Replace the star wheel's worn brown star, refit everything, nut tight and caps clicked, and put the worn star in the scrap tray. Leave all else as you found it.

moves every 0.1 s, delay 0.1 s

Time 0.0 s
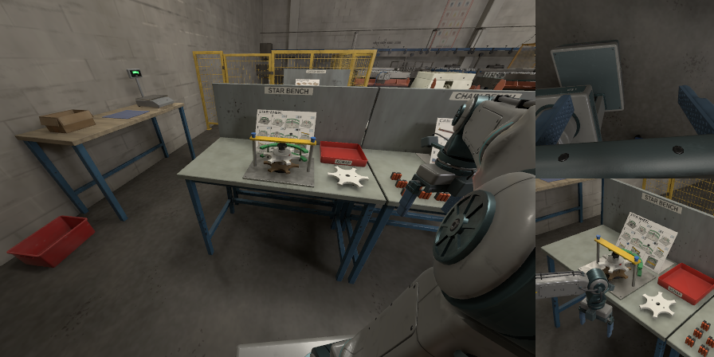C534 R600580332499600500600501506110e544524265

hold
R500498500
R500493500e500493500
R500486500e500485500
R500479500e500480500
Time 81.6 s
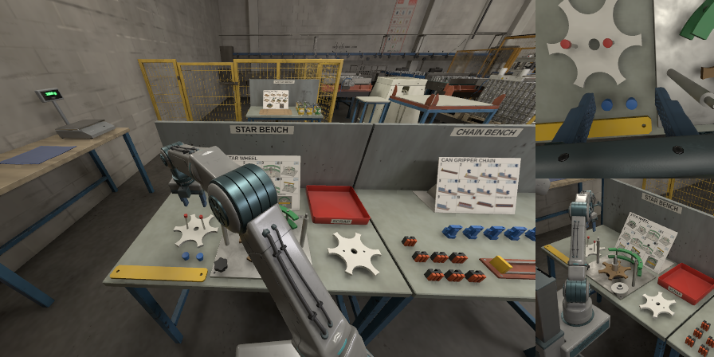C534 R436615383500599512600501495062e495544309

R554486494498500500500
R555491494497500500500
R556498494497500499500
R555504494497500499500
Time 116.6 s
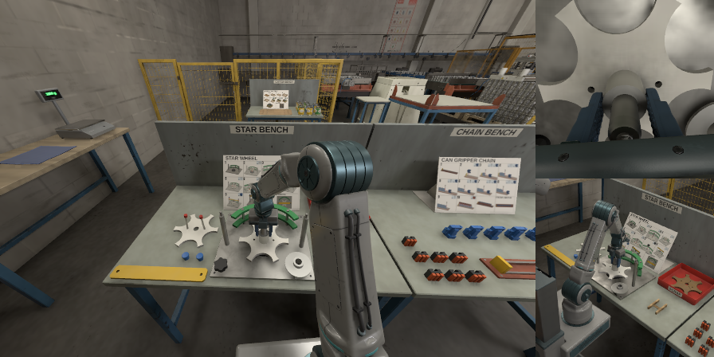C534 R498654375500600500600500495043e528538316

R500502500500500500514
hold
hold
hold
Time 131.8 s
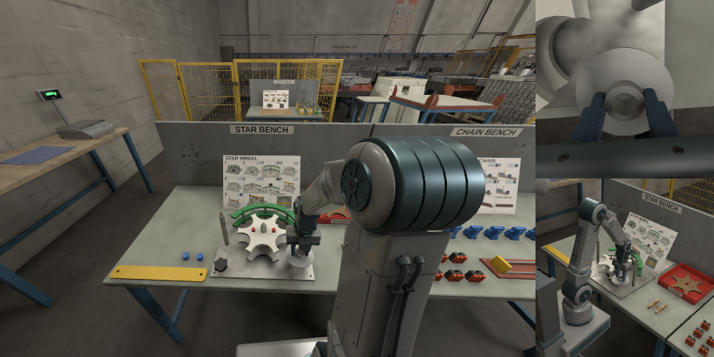C534 R530642351500600500600500495039e536525285

R481453514
R474459519
R469465523
R465472526
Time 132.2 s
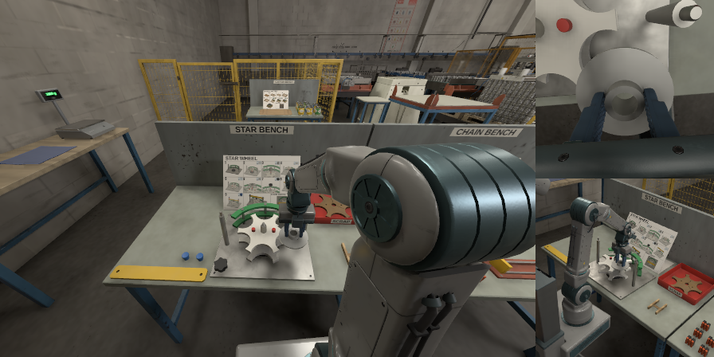C534 R521625358500600500600500495039e534525282

R462479528
R460488529
R462498528
R470513522
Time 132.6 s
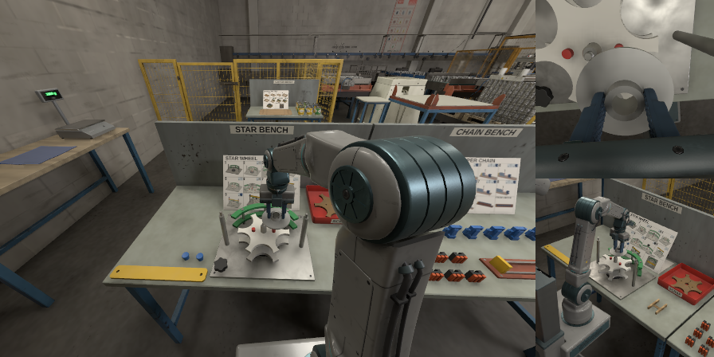C534 R505618370500600500600500496039e531528294

R480526515
R490531508
R497530502
R501523499
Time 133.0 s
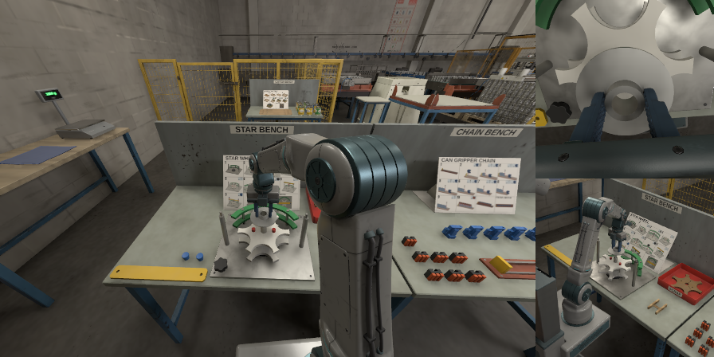C534 R498629375500600500600500496039e528531303

R501516499
R500511500
R500509500
R500505500
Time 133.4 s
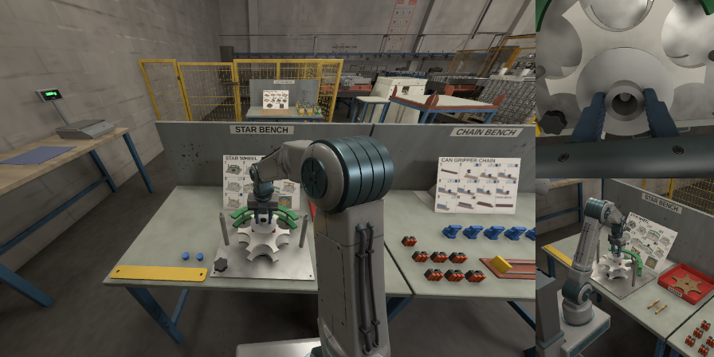C534 R498636375500600500600500496039e527533306

hold
hold
R500506500
R500513500
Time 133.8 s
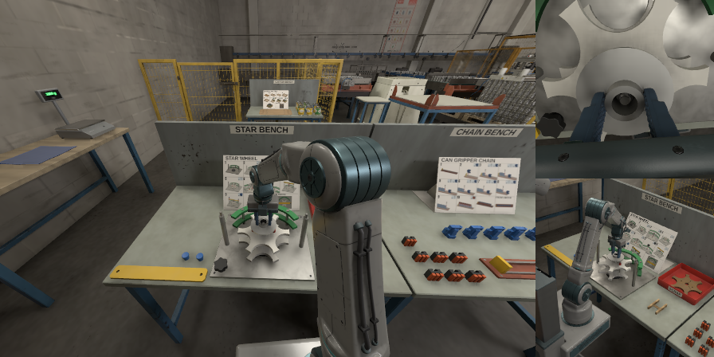C534 R498637375500600500600500496039e527533306

R500514500
R500509500
R500504500
hold
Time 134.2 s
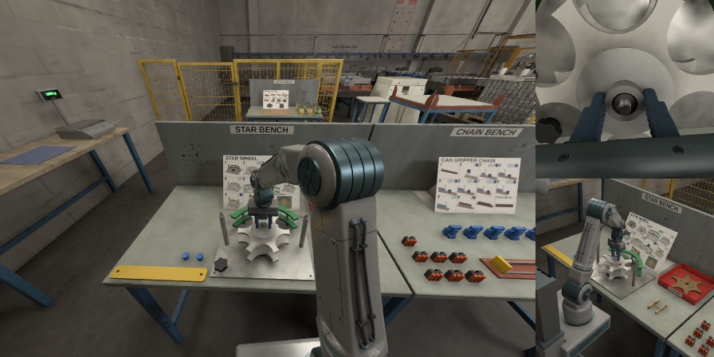C534 R498642375500600500600500496039e526534308

hold
R500500500
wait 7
R500500500500500500514
hold
hold
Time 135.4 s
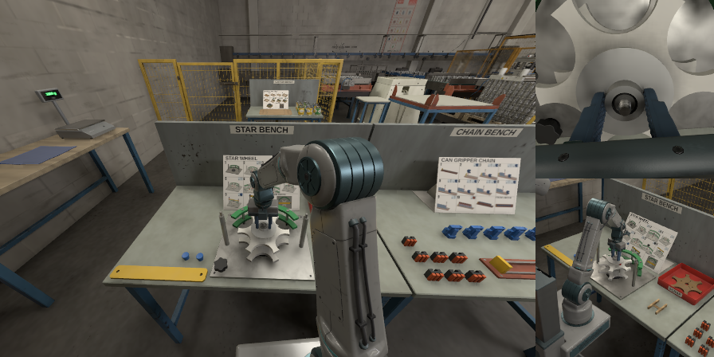C534 R498642375500600500600500496052e527534308

hold
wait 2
R500491500
R500480500500499500500
R498469498500493500500
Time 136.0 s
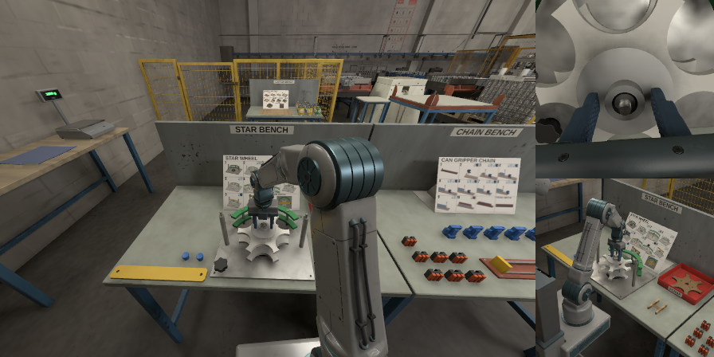C534 R498638375500600500600500496053e527533306

R494463495500486500515
R488462492500482500500
R481466488500481500500
R474473484500481500500
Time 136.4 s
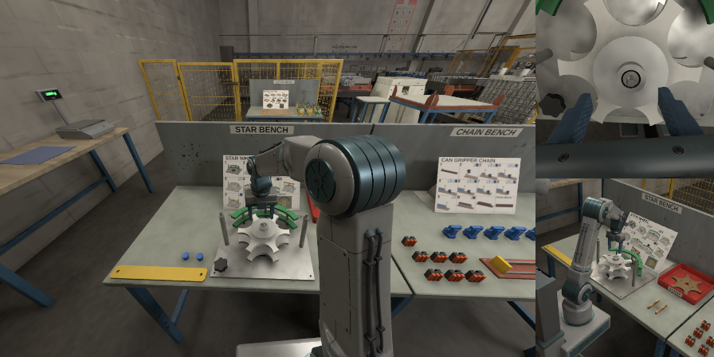C534 R493622372500600500598500520068e528530299

R469480480500481499500
R466487478500481499500
R464493477500481500500
R463499477499481500500
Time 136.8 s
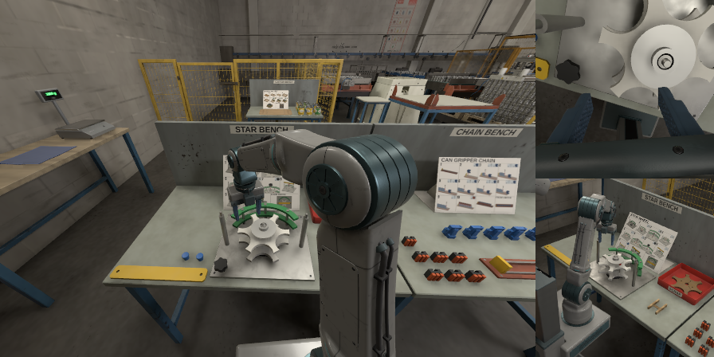C534 R480616364500600501590499544068e526528295

R464505478499482500500
R467515480500482500500
R471523481500481501500
R476530484500481501500
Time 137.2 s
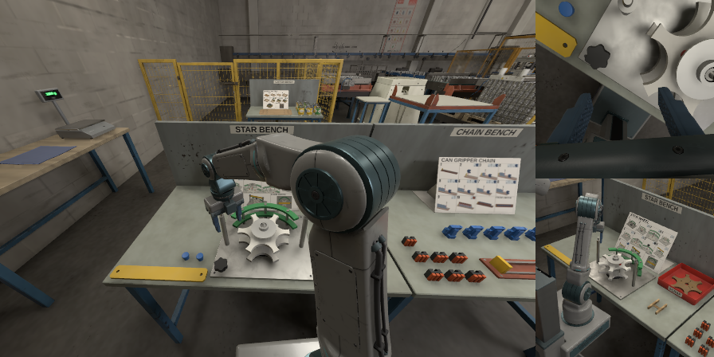C534 R466620355501600500574499567068e522530297

R481536489500481500500
R486540492500481500500
R490541494500481501500
R494540496500482501500
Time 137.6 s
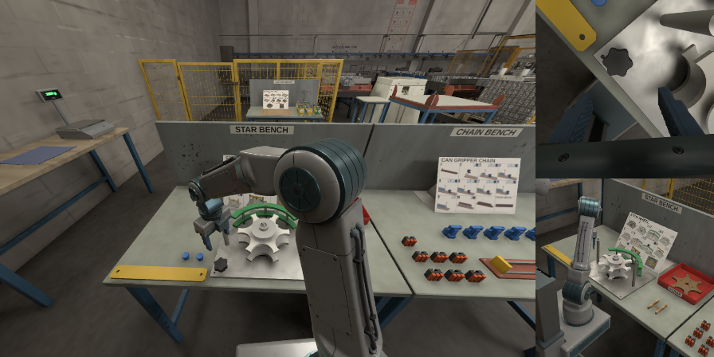C534 R458636350500600500552500585068e517534304

R497538498500483500500
R498532499500486500500
R499524499500490500500
R500512499500495500500
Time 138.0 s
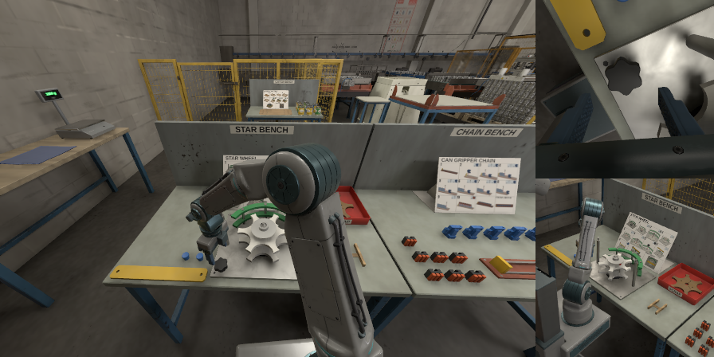C534 R457652350500600499530500595068e513538312

hold
hold
hold
hold
R501507500
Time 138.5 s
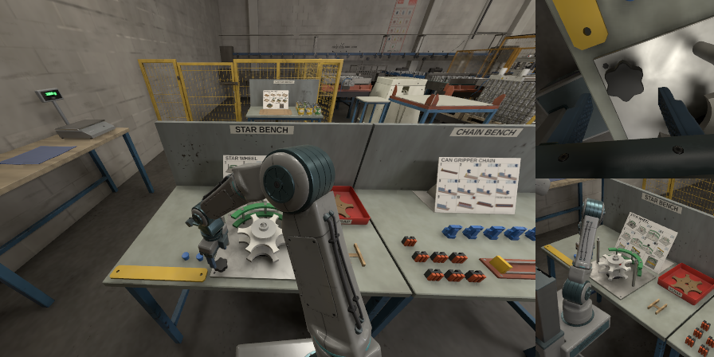C534 R456653349500600500529500596068e513539312

R501515499
R501522499
R500524500
R500522500
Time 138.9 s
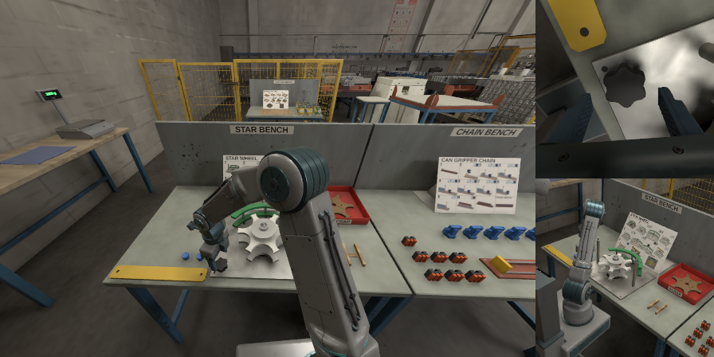C534 R457660349500600499529500596068e510542316

R500518500
R500514500
R500510500501500501500
R500506500
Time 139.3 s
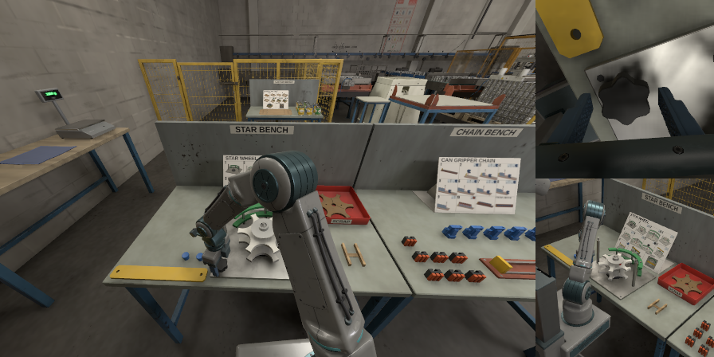C534 R457668349500600500529500596068e508544318

hold
hold
R500499500500500500469
hold
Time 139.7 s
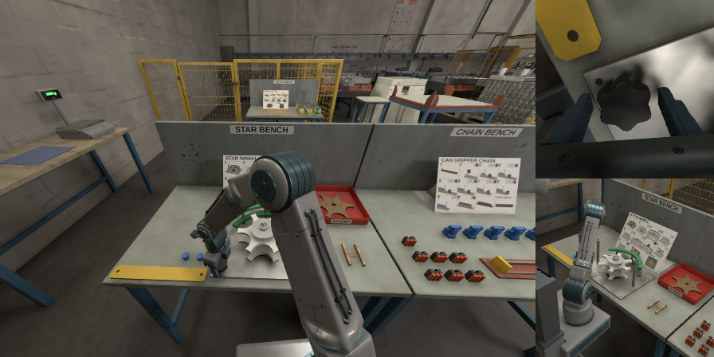C534 R457669349500600500529500596059e508545319

hold
hold
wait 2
R500490500
R501479500500499500500
